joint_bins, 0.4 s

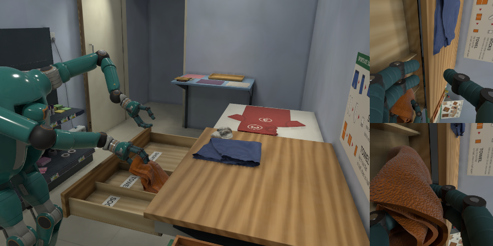R joints 85 9 -88 69 -1 -75 106, 638 98 864, 95 1 -32, 32 0 95, 4, tips 0 -19 144, 12 2 144, -12 3 144. L joints 106 92 -118 124 -7 -36 -65, 569 320 977, 89 -15 -43, 42 -7 90, 32, tips 0 25 145, 12 -24 147, -12 -24 147. Torso joints 459. Base. Camera 1145 -1020 1476, -27 91 -33, 96 29 3

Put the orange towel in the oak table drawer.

125 130 131 139 136 122 122 0 128 128 128 128 128 128 128 128 128 128 128 128 128 128 128 128 65 128 128 128 128 128 128 128 128 128 128 128 128 128
